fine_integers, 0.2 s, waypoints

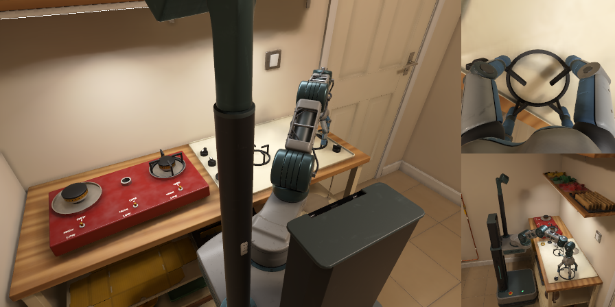R 486 -522 48, 1 0 -100, 100 -8 1, 139, tips 0 -79 158, 79 0 159, 0 79 159, -79 0 159. Base. Camera -341 304 711, 74 -35 -57, -45 -89 -3
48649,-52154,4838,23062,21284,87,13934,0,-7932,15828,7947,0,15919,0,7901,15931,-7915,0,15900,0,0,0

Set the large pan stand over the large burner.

48640,-51716,5423,23102,21318,44,12444,0,-3051,15547,455,0,14515,0,402,14526,-363,0,14402,0,0,-2
